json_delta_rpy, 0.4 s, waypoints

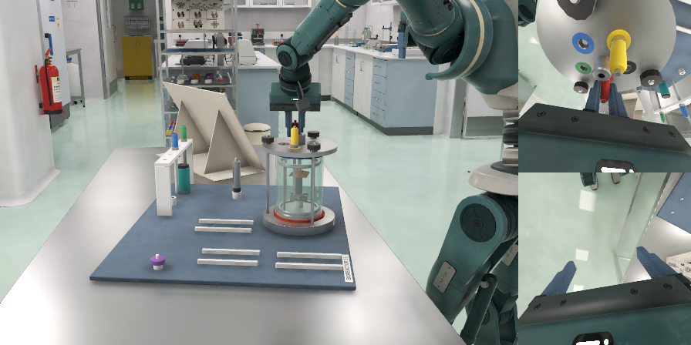R 407 -88 378, 0 0 -100, 0 100 0, 110. L 269 439 227, 38 -28 -88, 59 81 0, 15. Base. Camera -744 1142 474, 83 -49 -27, -51 -86 0

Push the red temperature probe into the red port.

{"right": {"position": {"x": -0.3, "y": 0.0, "z": 0.3}}, "left": {"position": {"x": 0.4, "y": -0.1, "z": 0.5}, "rotation": {"roll": 0.1, "pitch": -0.1, "yaw": 0.1}, "grip": 0.26}, "base": {"forward": 0.2, "left": -0.1, "turn_left": 0.0}}
